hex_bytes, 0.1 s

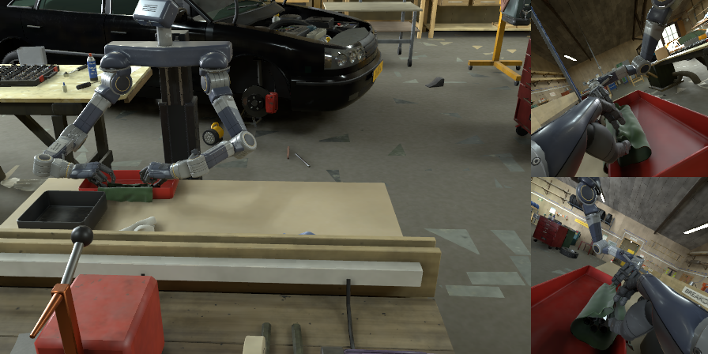R -610 860 1790, 56 80 21, 82 -57 -5, 29, tips 15 25 124, 24 68 125, 7 69 125, -10 40 66, -21 39 60. L -447 863 1801, -50 81 32, 84 54 -4, 28, tips 15 -25 124, 24 -68 125, 6 -68 125, -10 -40 66, -21 -39 60. Base. Camera 1744, 0 43 90, 100 1 0

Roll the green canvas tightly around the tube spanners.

80C7FF7F17C97B37EDB4680080080080080080080080080080080080080080080080F7FB7ED7F97AB805B51800800800800800800800800800800800800800800800800800800
